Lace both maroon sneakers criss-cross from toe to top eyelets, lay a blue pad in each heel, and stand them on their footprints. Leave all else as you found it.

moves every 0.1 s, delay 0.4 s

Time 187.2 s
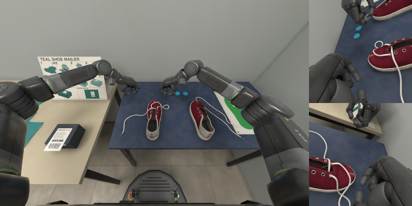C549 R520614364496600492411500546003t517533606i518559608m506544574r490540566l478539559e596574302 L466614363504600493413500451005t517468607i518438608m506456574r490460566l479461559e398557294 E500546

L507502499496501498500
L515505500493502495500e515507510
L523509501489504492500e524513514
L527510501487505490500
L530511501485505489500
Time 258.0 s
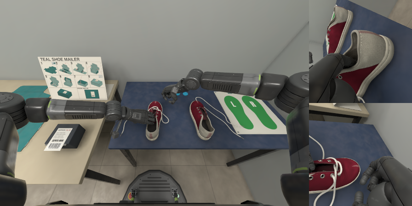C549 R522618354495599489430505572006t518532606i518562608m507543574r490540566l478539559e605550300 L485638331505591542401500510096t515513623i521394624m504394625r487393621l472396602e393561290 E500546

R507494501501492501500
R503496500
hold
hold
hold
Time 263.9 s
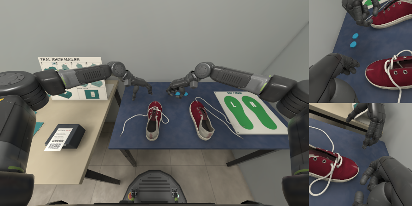C549 R530612357496600492411500546006t518532606i518562608m507543574r490540566l478539559e608554297 L483615362504600492412500452095t515513623i520394624m504412623r487405622l472399604e406552300 E500546

Lm501501496l501497490
Lt500493502i500502501r500500498l500499495
L502500497500496501500t500487502i500507502
L505502494500492501500t500485500i499511501
L508503491501487502500t500488497i500512501
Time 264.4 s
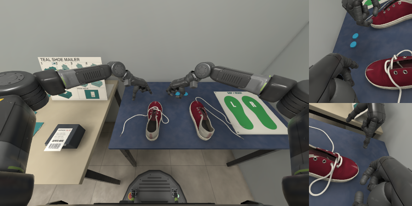C549 R530612357496600492411500546006t518532606i518562608m507543574r490540566l478539559e608554297 L483615362504600492412500452072t515513623i515394624m506456577r490460567l479462564e406552300 E500546

L510505489501484503500t500491493i500511495e507477502
L512505488501482503500t500490486i500511488
L513506487501481503500t501490486i501512483
L513505487501480503500t501490489i501510487
L512506487500480503500t501488494i501510493
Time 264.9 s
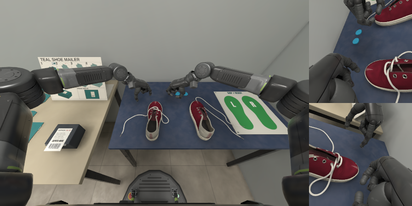C549 R530612357496600492411500546006t518532606i518562608m507543574r490540566l478539559e608554297 L485616360503600493419498441048t515495623i515408625m507457574r490460566l478461560e406549300 E500546

L512506487500480502500t501486498i501510499
L512506488501480502500t501489499i501512500e520495507
L512506488501480503500t501494500i501511500e522497508
L512505488501480503500i501505500e524500509
L513505487501479503500t500497500i500504500e524503508
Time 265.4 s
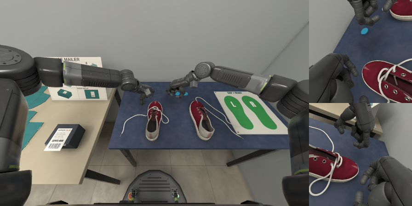C549 R530612357496600492411500546006t518532606i518562608m507543574r490540566l478539559e608554297 L491619354499600494443495418022t516478607i516426608m507457574r490460566l478461560e413537302 E500546

L513506487501480503500t499505499i500503499e526503508
L511510488501481502500t500503500i500502500
L509514490501484502500t500498500e522517508
L505519492500489501500t501498499i501502499m500500499l501499499e513527507
L501522495t500499500i500499500m499500500l501500500
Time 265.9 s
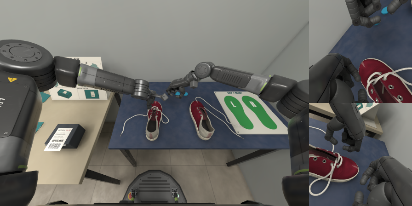C549 R530612357496600492411500546006t518532606i518562608m507543574r490540566l478539559e608554297 L497623348496600495475494403006t517469607i518438608m507457574r490460566l478461560e424536306 E500546

L498516498500499500500t500499500i500500499
Lt500497499i500502499m500500499r500500499l500500499
Lt500499500i499500500m500500501r500500501l500499500
Lt500499500i500501500m501500500r500501500
Li500498501m500500501r500500501l500500501
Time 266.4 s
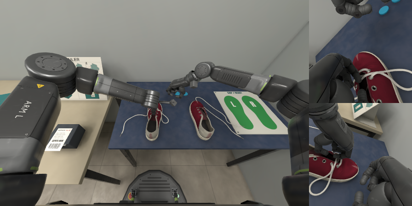C549 R530612357496600492411500546006t518532606i518562608m507543574r490540566l478539559e608554297 L500632345495600494494494400007t517470606i518439608m506457574r490460566l479461560e431544309 E500546

L500500499
L499503498500499500500
L499506498
L499507498
L499507499500499500500
L499507498e501511501
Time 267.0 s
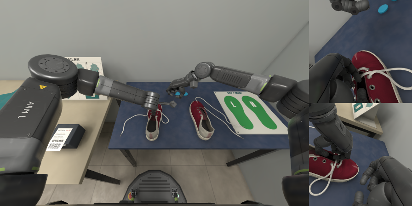C549 R530612357496600492411500546006t518532606i518562608m507543574r490540566l478539559e608554297 L500633345495600495494494400005t517467606i518439608m506457574r490460566l478461560e432545309 E500546

L499506498e500511501
Le498508500
hold
hold
Lt500495500i500505500
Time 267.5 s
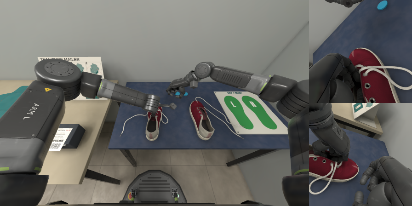C549 R530612357496600492411500546006t518532606i518562608m507543574r490540566l478539559e608554297 L500636344495600494495494400005t517467606i518439608m506457574r490460567l478461560e432548310 E500546

hold
Li500505500
Li500505500
Li501505500
Lt500499500i501505499
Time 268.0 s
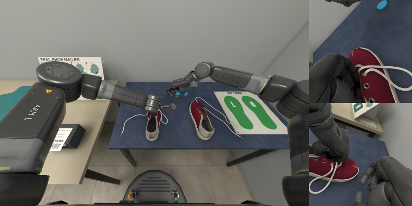C549 R530612357496600492411500546006t518532606i518562608m507543574r490540566l478539559e608554297 L500637345495600495495494400001t517465606i518441608m506457573r490460567l478461560e432550310 E500546

Lt500498500i501505499
Lt500497501i500505499
Lt500496500
Lt500495500i501505498
Lt500499499i500502498
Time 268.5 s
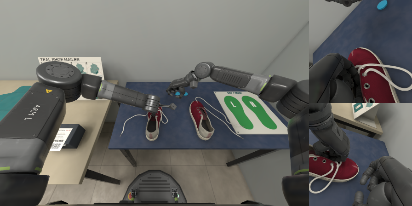C549 R530612357496600492411500546006t518532606i518562608m507543574r490540566l478539559e608554297 L500637345495600494495494400000t517462606i519447608m506457573r490460567l478461560e432550310 E500546

Lt501496497i501505496m500500499r500500498l500500498
Lt501495497i501506496m500500497r500500497l501500497
Lt501495497r500500497
L499499498m500500497r500500497l501499497
L499495499m500500497r500500497
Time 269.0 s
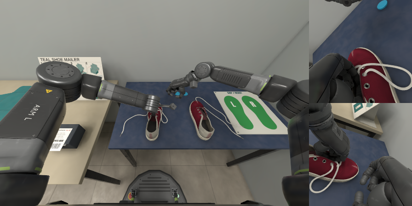C549 R530612357496600492411500546006t518532606i518562608m507543574r490540566l478539559e608554297 L500637345495600494495494400000t517461607i519448609m506457573r490460567l478461560e432550310 E500546

L499490500m500500497r500500497l500500498
L500485502500501500500t501496498i501504497m500500497r500500497l500500498
L498483503501503501500m500499498r500499498
L494483505502505504500m500499500
L489483507503507508500m500500501r500499500
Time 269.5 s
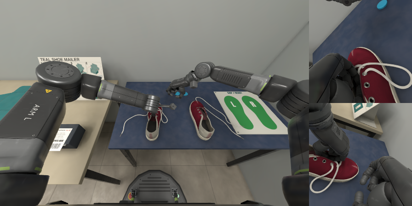C549 R530612357496600492411500546006t518532606i518562608m507543574r490540566l478539559e608554297 L500636344495600494495494400000t517461607i519448609m506456569r490460562l479460556e432550310 E500546

L483485509505508512500l500500501e502480498
L480486509506509514500e503482498
L480488509506510514500m500500501e502485498
Re499497501 L482489508504509513500e500487497
L486492506503507510500
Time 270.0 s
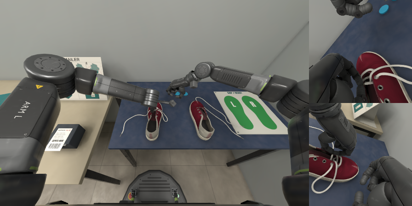C549 R530612357496600492411500546006t518532606i518562608m507543574r490540566l478539559e608554297 L497628347487599498488496401000t517461607i519448609m507456567r490459560l479460554e430545309 E500546

L491493504503504506500
hold
hold
L499499499500500500500
hold
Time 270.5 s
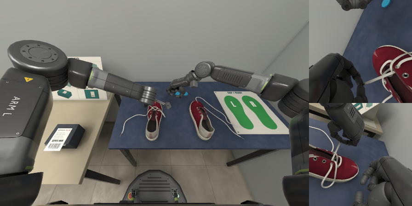C549 R530612357496600492411500546006t518532606i518562608m507543574r490540566l478539559e608553297 L488623352467594508474499403000t517461607i519448609m507456568r490459560l478460555e431537308 E500546

L498498500
L492493505500502500500
L484486511500504500500
L477482515500505500500
L475480517500506500500
L474479519500506499500e476488489
L474479519500506499500e479488489
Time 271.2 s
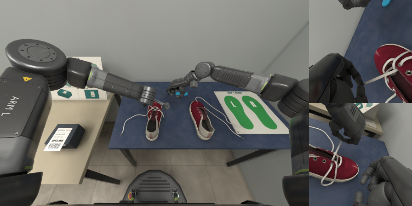C549 R530612357496600492411500546006t518532606i518562608m507543574r490540566l478539559e608553297 L487622353466593510472500404000t517461607i519448609m507456568r490459560l478460555e430536307 E500546

L474479519500506500500
L475479518500506500500
L475479518500506500500
L475479518500505500500
L478481516500504500500e481506492
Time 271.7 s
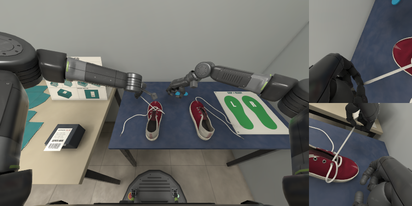C549 R530612357496600492411500546006t518532606i518562608m507543574r490540566l478539559e608553297 L475613362467594513463500407000t517461607i519448609m507456568r490459560l478460555e418530302 E500546

L482485512500503500500
L486489508500502500500
L489491506
L492492504
L493493503
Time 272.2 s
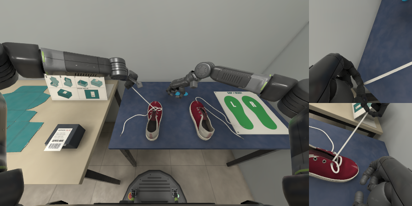C549 R530612357496600492411500546006t518532606i518562608m507543574r490540566l478539559e608553297 L463603371468594516455500411000t517461607i519448609m507456568r490459560l478460555e409528297 E500546

L495495502
L497497501
hold
hold
hold
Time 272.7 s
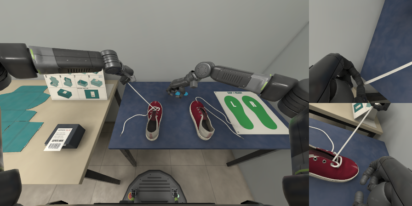C549 R530612357496600492411500546006t518532606i518562608m507543574r490540566l478539559e608553297 L458599374469594516453499412000t517461607i519448609m507456568r490459560l478460555e405529295 E500546

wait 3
L498497500
L495495502
L494494503
L494494503501500500500
L494494503
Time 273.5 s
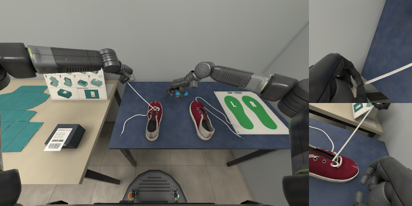C549 R530612357496600492411500546006t518532606i518562608m507543574r490540566l478539559e608553297 L457599375469594516453499412000t517461607i519448609m507456568r490459560l478460555e405529295 E500546

L494494503
L494494503
L494494503
hold
hold
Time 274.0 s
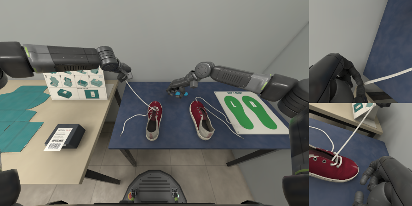C549 R530612357496600492411500546006t518532606i518562608m507543574r490540566l478539559e608553297 L454597376469593517453500412000t517461607i519448609m507456568r490459560l478460555e404529294 E500546

hold
hold
L505512496499500498500
L510527493498500496500e503511506
L514542490498500495500e503518508
